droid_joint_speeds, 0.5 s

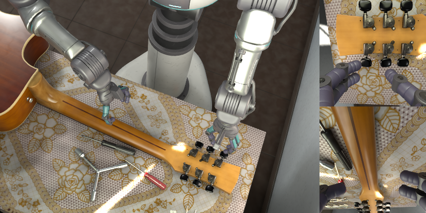R joints 75 33 89 102 80 60 73, 338 -24 85, 8 41 -91, -100 8 -5, 49, tips 0 -31 85, 8 30 87, -8 29 86. L joints 137 1 -7 116 -8 -9 83, 339 235 119, 19 11 -97, -15 -98 -15, 24, tips 0 18 96, 8 -17 96, -8 -18 97. Torso joints 145. Camera 668 161 929, -41 -10 -91, -37 93 6

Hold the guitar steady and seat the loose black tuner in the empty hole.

done
